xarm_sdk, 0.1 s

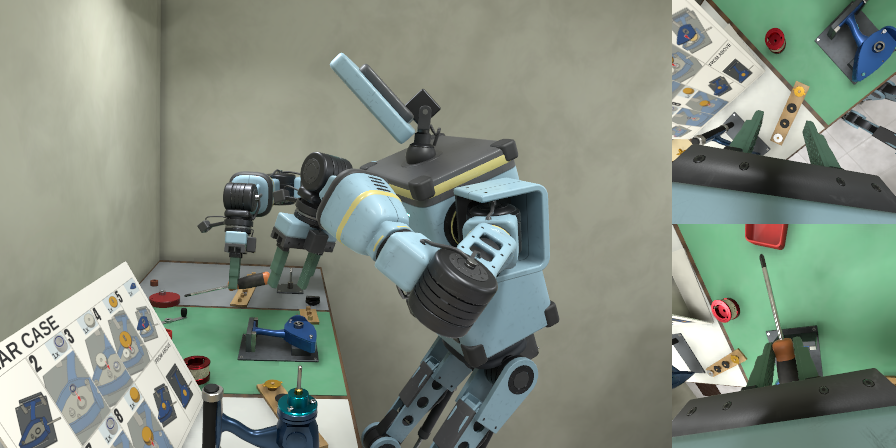R 517 -87 145, 8 27 -96, -19 -94 -28, 26. L 454 214 248, 24 -13 -96, -92 -36 -19, 56. Base. Camera 660 1098 540, -30 -93 -19, -95 30 7
right.set_servo_cartesian([517.1, -86.7, 145.2, -163.5, -1.3, -12.0])
right.set_gripper_position(202)
left.set_servo_cartesian([454.0, 214.1, 248.3, -169.0, -11.7, -71.0])
left.set_gripper_position(433)
base.move(0.0, 0.0, 0.0)

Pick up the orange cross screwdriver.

right.set_servo_cartesian([506.5, -75.1, 150.9, -162.2, 5.9, -29.5])
right.set_gripper_position(3)
left.set_servo_cartesian([459.5, 176.9, 268.4, -170.8, -15.8, -78.2])
